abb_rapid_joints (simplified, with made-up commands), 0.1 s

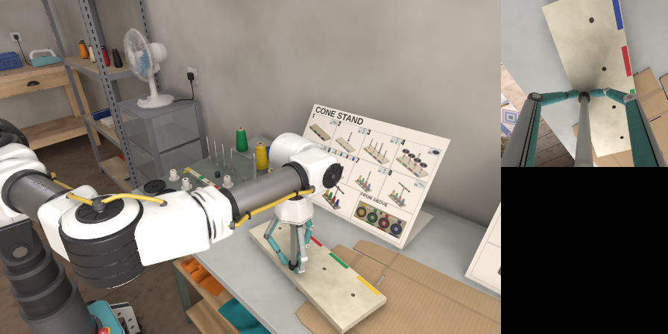R joints 97 83 -94 76 -90 87 -128, 489 -594 41, 0 0 -100, 53 -85 0, 27, tips 0 -19 199, 17 10 199, -18 10 199. Torso joints 284. Base. Camera 73 -961 630, 55 67 -50, 75 -66 -6
MoveAbsJ [96.7,82.5,-93.9,76.0,-89.9,87.3,-128.5], v10, fine, tool0;
g_MoveTo 26.9;
Set_thumb [0.0,-18.9,199.0];
Set_index [17.0,9.6,199.0];
Set_middle [-18.2,10.4,199.2];
Set_torso [284.0];
Set_base [0.0,0.0,0.0];

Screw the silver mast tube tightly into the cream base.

g_MoveTo 7.4;
Set_thumb [0.0,-14.9,198.1];
Set_index [11.9,6.7,198.0];
Set_middle [-13.0,7.7,197.5];
Set_base [0.0,0.2,0.0];
